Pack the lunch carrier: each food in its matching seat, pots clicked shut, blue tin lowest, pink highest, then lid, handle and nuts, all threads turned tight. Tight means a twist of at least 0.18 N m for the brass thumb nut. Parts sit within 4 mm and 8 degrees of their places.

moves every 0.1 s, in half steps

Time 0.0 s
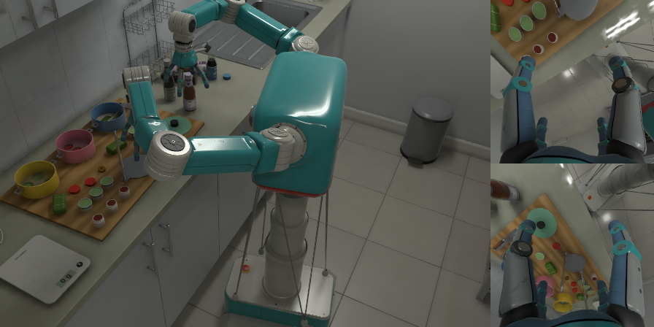C541 R454718607500600500479500402126t500427623i572500623m500572623r428500623e489676670 L432722530500600500523500597126t500573623i573500623m500427623r427500623e459679464

R502498500 L502498500
R502492500e492514500 L502492500e494510501
R502478500e483528497 L502478500e488516502
R502464500e480526494 L502464500e484514503
R502462500e482518492 L502462500e487508505
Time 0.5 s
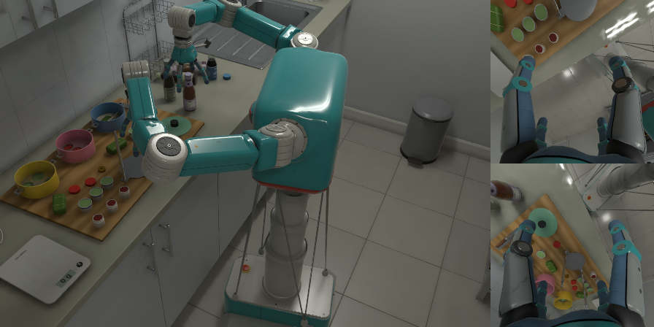C541 R454713607500600500479500402126t500427623i572500623m500572623r428500623e486680669 L432716530500600500523500597126t500573623i573500623m500427623r427500623e457681464

R502472500e486520491 L502472500e489510506
R502488500e490524492 Le491516506
Re495516495
hold
hold
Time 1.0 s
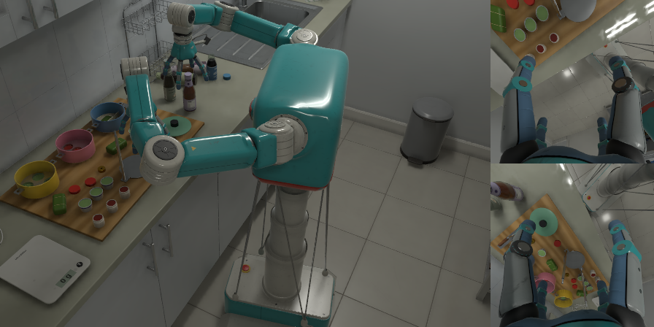C541 R453711607500600500479500402126t500427623i572500623m500572623r428500623e484684668 L432715530500600500523500597126t500573623i573500623m500427623r427500623e456684465

hold
R513498524e516486529
R523502552e538470562
R536504584e563452587 L504496501
R549506604e584452599
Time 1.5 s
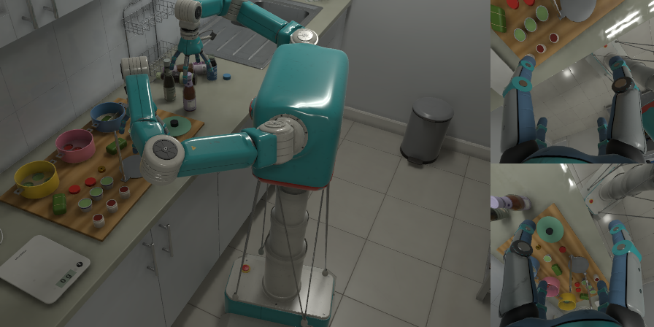C541 R459712621500600500479500402126t500427623i572500623m500572623r428500623e491678679 L432714530500600500523500597126t500573623i573500623m500427623r427500623e456683465

R553506616e595472601
R553506618e597498592
R552508620e601508583
R551508618502500500500
R551506616
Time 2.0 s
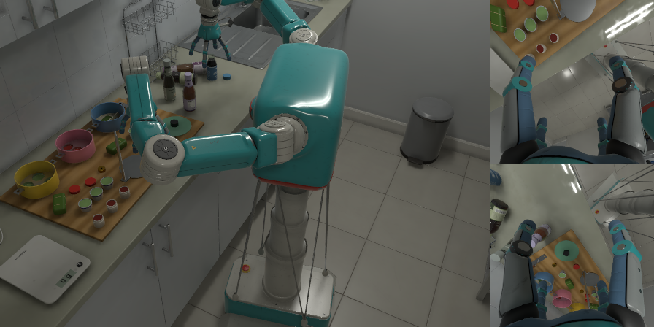C541 R473715652500600500479500402126t500427623i572500623m500572623r428500623e519676703 L432714530500600500523500597126t500573623i573500623m500427623r427500623e456683465

R549506608
R539504586
R525502558
R512500528
hold
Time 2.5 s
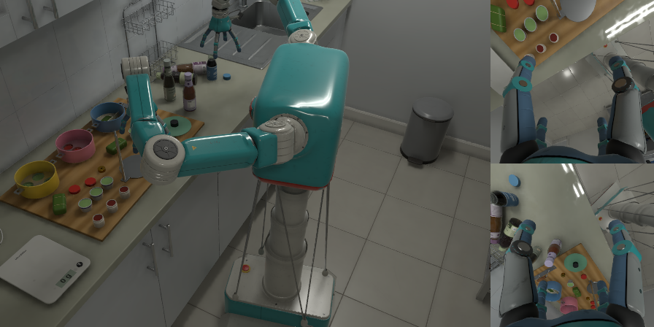C541 R480716669500600500479500402126t500427623i572500623m500572623r428500623e539676710 L432714530500600500523500597126t500573623i573500623m500427623r427500623e456683465

hold
hold
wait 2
R502494500
hold
hold
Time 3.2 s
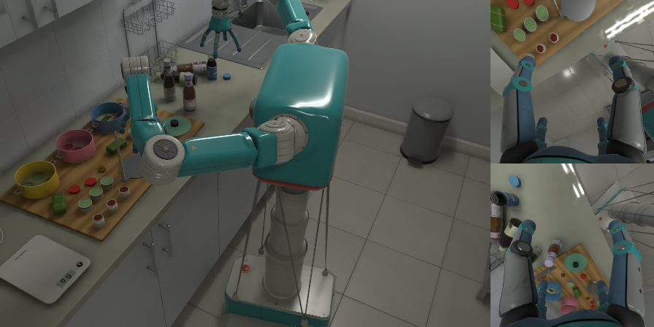C541 R480716669500600500479500402126t500427623i572500623m500572623r428500623e538676710 L432714530500600500523500597126t500573623i573500623m500427623r427500623e456683465

hold
B500500497
B499500490
B498500478
L504496501 B497500466
B496499455
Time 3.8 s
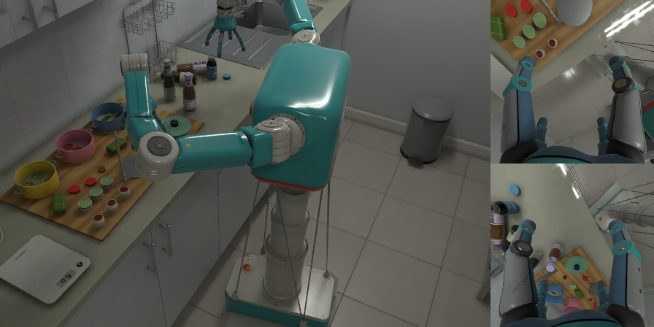C541 R484716671500600500475500403126t500427623i572500623m500572623r428500623e547676709 L431714534500600500526500596126t500573623i573500623m500427623r427500623e451683469

R504498501 L500498502 B495497447
B494496438
L500498502 B494495429
B494493423
L500498502 B493491418
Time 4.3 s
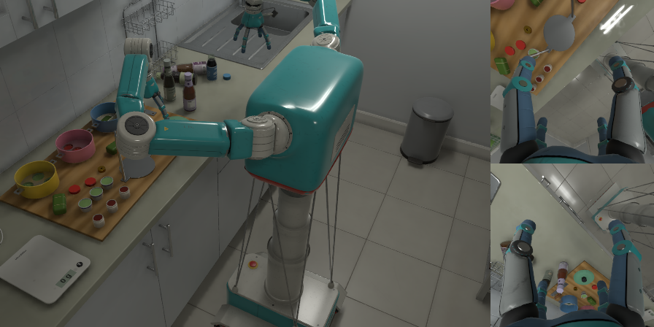C541 R510715679500600500455500410126t500427623i572500623m500572623r428500623e580676704 L429714556500600500546500589126t500573623i573500623m500427623r427500623e434683490

B492489415
R502498500 B492486413
B493484412
B494481414
B494479419
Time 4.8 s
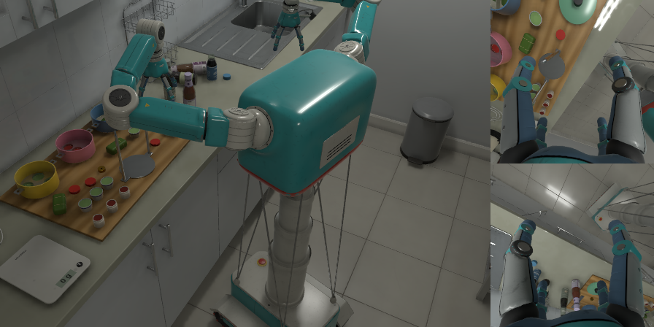C541 R547716682500600500431500428126t500427623i572500623m500572623r428500623e618676686 L434714589500600500570500572126t500573623i573500623m500427623r427500623e420683521

B495477425
R500496498 B497475429
B499473436
B501472452
B502471468
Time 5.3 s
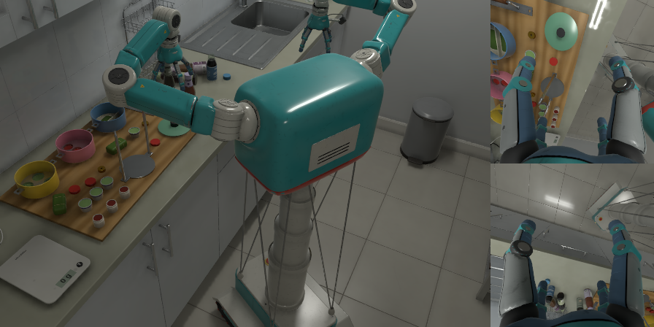C541 R571716678500600500418500442126t500427623i572500623m500572623r428500623e644676667 L442714608500600500582500557126t500573623i573500623m500427623r427500623e415683547

R496496499 L497498496 B503469486
hold
L501496496
hold
R502498498
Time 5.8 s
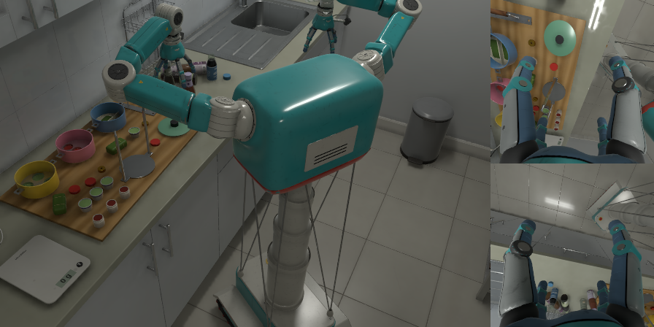C541 R576715677500600500416500446126t500427623i572500623m500572623r428500623e646676665 L443714613500600500585500553126t500573623i573500623m500427623r427500623e414683551

L500498498
hold
hold
hold
L502498500
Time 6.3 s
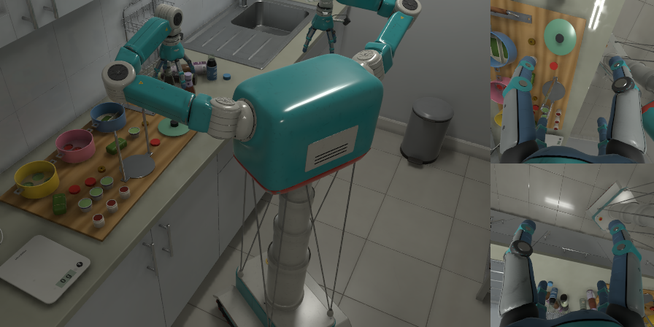C541 R575715677500600500416500446126t500427623i572500623m500572623r428500623e645676665 L443714612500600500585500553126t500573623i573500623m500427623r427500623e414683550

hold
L488500492t500492500i491500500m500509500r509500500e497494486 B500500500
L469506480500502500500t500488500i488500500m500512500r512500500e492484461
L444514465500506500500t500489500i489500500m500511500r511500500e489478439
L412522453500508500500t500491499i490500499m500510499r510500499e487488421
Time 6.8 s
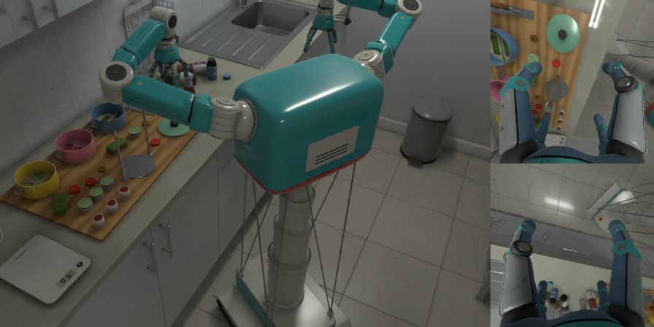C541 R576715677500600500416500446126t500427623i572500623m500572623r428500623e646676665 L437716609500600500586500552110t500562623i562500624m500438624r438500624e413680542

L395526447500508500500t500494500i489500500m500511500r511500500
L390522442500506500500t500495500i489500500m500511500r511500500
L389514440500506500500t500495500i488500500m500512500r512500500
L390512442500508502500t500493500i488500500m500512500r512500500
L393520441500508502500t500492500i488500500m500512500r512500500
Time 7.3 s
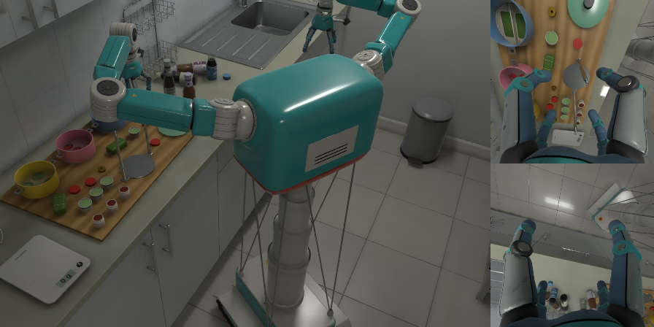C541 R575715677500600500416500446126t500427623i572500623m500572623r428500623e645677665 L407722594500600500589500546084t500552623i545500623m500455623r455500623e411682523

L399534437500508500500t500492500i488500500m500512500r512500500
L412550431500508500500t500492500i489500500m500511500r511500500
L425566426500508502500t500491500i495500500m500505500r505500500
L439578425500510502500t500488500i496500500m500504500r504500500
L449586425500510500500t500497500
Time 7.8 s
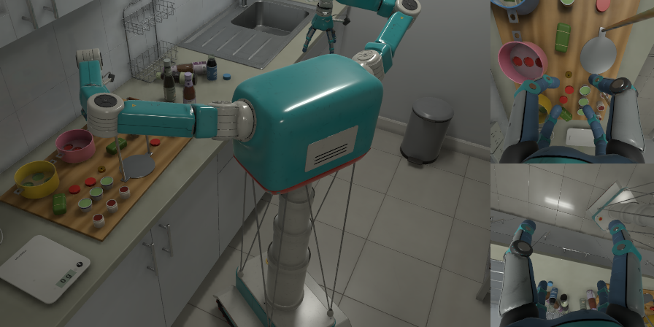C541 R575715677500600500416500446126t500427623i572500623m500572623r428500623e645677665 L384738576500600500592500539058t500538623i533500623m500467623r467500623e412685509

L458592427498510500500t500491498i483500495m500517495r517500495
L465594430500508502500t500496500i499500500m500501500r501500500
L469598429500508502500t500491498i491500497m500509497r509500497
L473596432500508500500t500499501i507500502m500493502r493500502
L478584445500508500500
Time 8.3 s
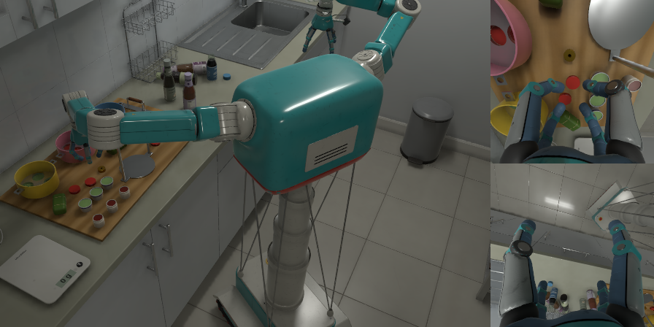C541 R575716678500600500416500446126t500427623i572500623m500572623r428500623e645677665 L375761559500600500595500532040t500530622i524500621m500476621r476500621e414689501

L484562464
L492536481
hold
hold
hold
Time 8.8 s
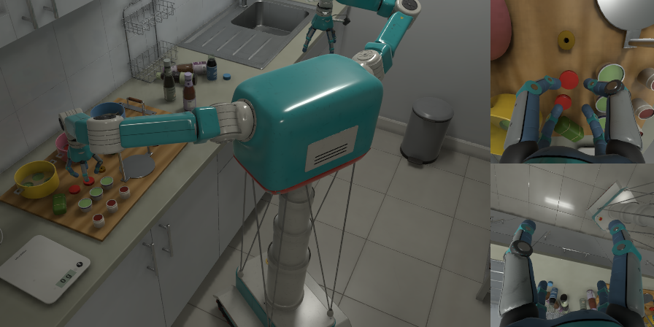C541 R575716678500600500416500446126t500427623i572500623m500572623r428500623e645677665 L372774553500600500596500530048t500531623i531500623m500469623r469500623e414692500

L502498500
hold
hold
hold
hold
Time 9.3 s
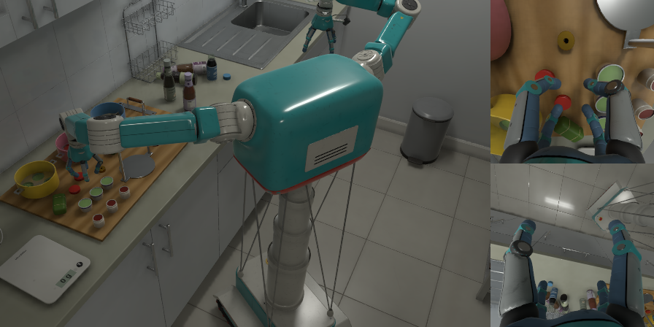C541 R575716678500600500416500446126t500427623i572500623m500572623r428500623e645677665 L372774553500600500596500530049t500531623i531500623m500469623r469500623e414692500

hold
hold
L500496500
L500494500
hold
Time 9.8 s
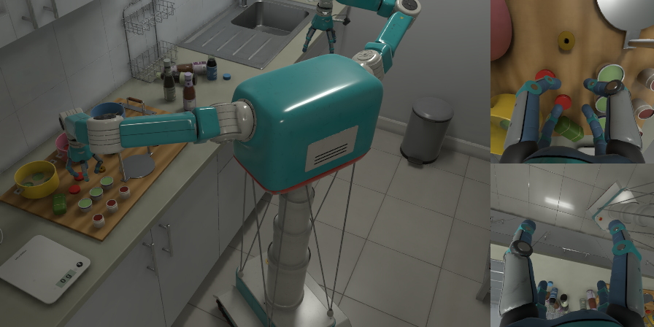C541 R575716678500600500416500446126t500427623i572500623m500572623r428500623e645677665 L372773553500600500596500530049t500531623i531500623m500469623r469500623e414692500

hold
hold
L489494508500484500500
L475488518500464500500
L461484531500446500500
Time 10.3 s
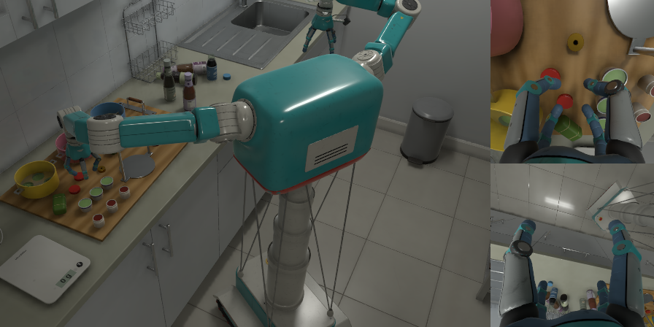C541 R575715677500600500416500446126t500427623i572500623m500572623r428500623e645677665 L369772555500600500591500541049t500531623i531500623m500469623r469500623e413693502

L456484534500436500500
L465500528500448500500
L477514515498468500500
L489512506498484502500
L498504500500496502500
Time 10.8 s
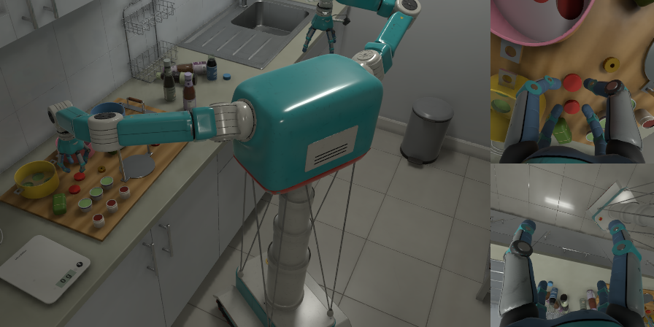C541 R575716678500600500416500446126t500427623i572500623m500572623r428500623e645677665 L361773561500600499568500573049t500531623i531500623m500469623r469500623e411699512

hold
hold
hold
hold
hold
L502518498
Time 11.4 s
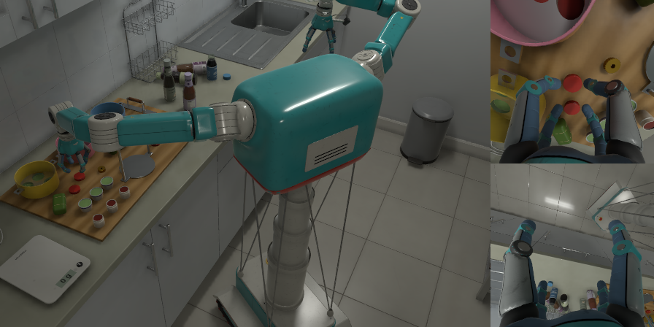C541 R575716678500600500416500446126t500427623i572500623m500572623r428500623e645677665 L361773561500600500569500573049t500531623i531500623m500469623r469500623e411699511

L502540498500498500500
L502548500
L500542500
L500526498
L500510498t500495500i495500500m500505500r505500500
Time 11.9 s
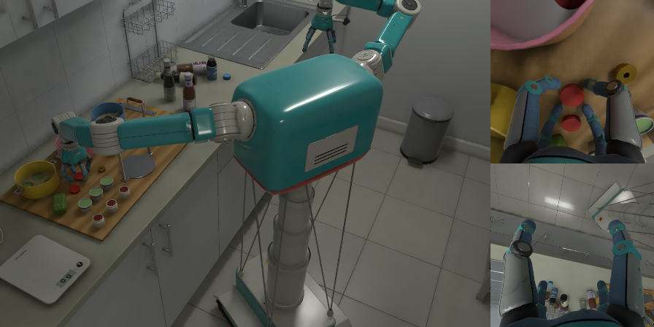C541 R575716678500600500416500446126t500427623i572500623m500572623r428500623e645677665 L362784561500600500568500573049t500531623i531500623m500469623r469500623e410705514

L502502498t500494500
L502500500t500494500i494500500m500506500r505500500
Lt500494500i494500500m500506500r506500500
Lt500494500i494500500m500506500r505500500
Lt500494500i494500500m500506500r506500500
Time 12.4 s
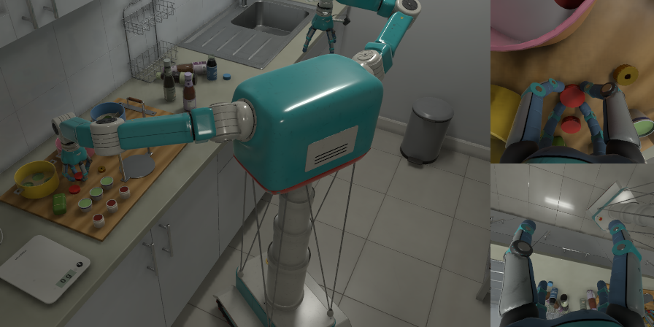C541 R575716678500600500416500446126t500427623i572500623m500572623r428500623e645676665 L362784561500600500568500573035t500525624i524500624m500476624r476500624e410705514

Lt500496498i495500498m500505498r505500498
Lt500490495i487500494m500513494r513500494
Lt500485493i480500490m500520490r520500490
Lt500484493i478500489m500522489r522500489
hold
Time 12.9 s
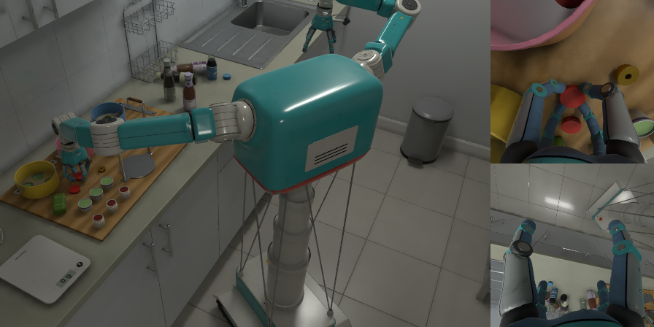C541 R575716678500600500416500446126t500427623i572500623m500572623r428500623e645677665 L362784561500600500568500573031t500523623i522500623m500478623r477500623e410705514

Lt500485493i479500490
hold
L500496498
L500484498
L504468497
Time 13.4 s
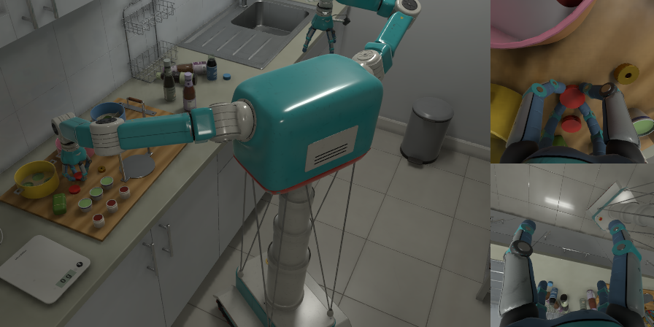C541 R575716678500600500416500446126t500427623i572500623m500572623r428500623e645677665 L362784561500600500568500573031t500523623i522500623m500478623r478500623e410704514

L513456485502506500500e502464473
L526452468502512500500e511450453
L547460443500520500500
L565470421500528500500
L573478409500534500500
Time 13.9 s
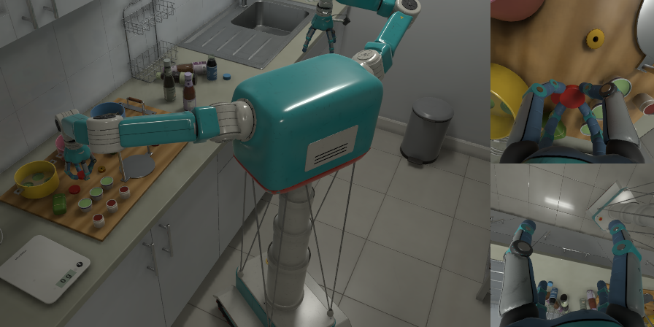C541 R575716678500600500416500446126t500427623i572500623m500572623r428500623e645676665 L371774549500600500578500563031t500523623i522500623m500478623r478500623e414691499

L574480407500536498500
L575482409500538498500
L574484415500538498500
L572484436500532498500
L568486465500524498500
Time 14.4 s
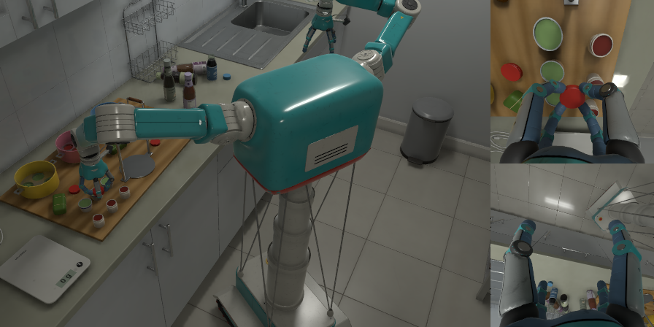C541 R575715677500600500416500446126t500427623i572500623m500572623r428500623e645676665 L390769527500600500594500534031t500523623i522500623m500478623r478500623e427671484

L561488510
L554490542500504500500
L539492551500500500500
L529494541
L515496523502498498500
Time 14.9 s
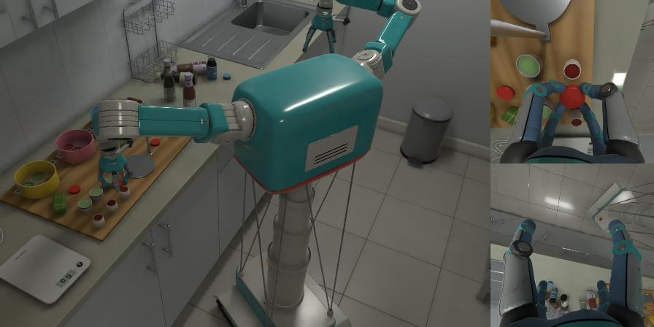C541 R575716678500600500416500446126t500427623i572500623m500572623r428500623e645676665 L403767534500600500596500529031t500523623i522500623m500478623r478500623e429669483

hold
hold
hold
hold
L500498500500500502500
